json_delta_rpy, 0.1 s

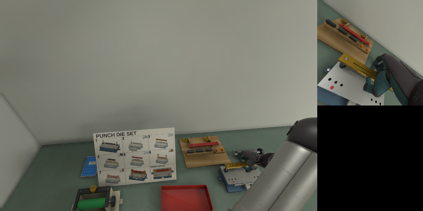R 434 -360 82, 1 6 -100, 100 -1 0, 12, tips 18 28 106, 18 65 107, 6 45 63, -10 43 55, -22 42 51. Base. Camera 28 143 846, 79 -8 -61, -10 -100 0

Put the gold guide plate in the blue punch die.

{"arm": {"position": {"x": 0.7, "y": 0.1, "z": -0.3}, "rotation": {"roll": 0.0, "pitch": 0.0, "yaw": -0.2}, "grip": 0.00}}
